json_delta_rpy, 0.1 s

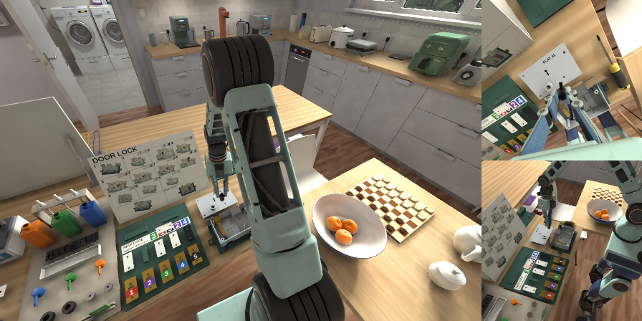R 483 -6 124, -9 3 -100, -20 -98 -1, 18. Base. Camera -4 104 771, 67 -27 -69, -37 -93 0

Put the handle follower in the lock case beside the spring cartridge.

{"arm": {"position": {"x": -20.9, "y": 1.8, "z": -0.4}, "rotation": {"roll": 0.2, "pitch": -0.1, "yaw": 3.8}, "grip": 0.00}}
